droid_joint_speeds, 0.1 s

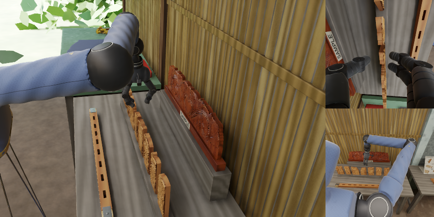R joints 111 37 -97 114 -80 13 0, 720 -110 281, 12 12 -99, -97 21 -9, 43, tips 0 -34 176, 15 32 178, -15 32 178. Torso joints 657. Base. Camera 384 -1250 898, 32 82 -48, 94 -35 4

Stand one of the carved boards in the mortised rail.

[-0.08, -0.53, -0.18, -0.42, -0.12, 0.18, -0.31, 0.71, 0.000, 0.000, 0.000, 0.000, 0.000, 0.000, 0.000, 0.000, 0.000, 0.006, 0.000, 0.000, 0.00]
